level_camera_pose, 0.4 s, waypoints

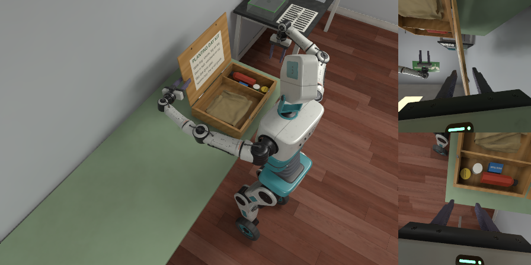R 526 1386 1606, -1 100 -1, -84 0 54, 65. L -83 1323 1337, 45 12 88, -88 21 42, 48. Base. Camera 1621, 0 81 58, 100 0 0
R631847652499600499416500554065 L479831584545512588412521542048 B500500500

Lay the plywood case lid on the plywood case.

R638845654500600499416500554059 L480831586545512588412521542048
